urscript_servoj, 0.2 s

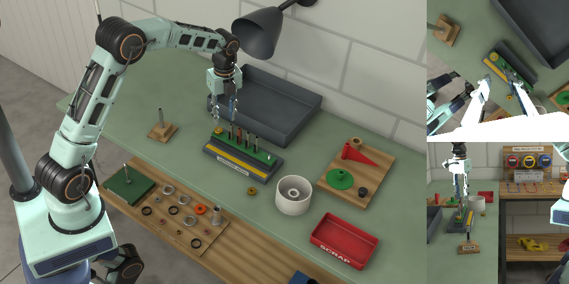R joints -24 35 -8 86 5 59 107, 554 175 977, 0 0 -100, 100 -4 0, 40. Torso joints 353. Base. Camera 45 -849 2025, 29 64 -71, 91 -42 -1
servoj([-0.4142, 0.6066, -0.1319, 1.5014, 0.0846, 1.0354, 1.8751])
rq_move(180)
set_torso([0.353])
set_base([0.000, 0.000, 0.0000])

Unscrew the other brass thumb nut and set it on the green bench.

servoj([-0.5356, 0.6553, -0.2304, 1.4631, 0.1597, 1.0367, 2.3387])
set_base([0.000, 0.000, -0.0003])
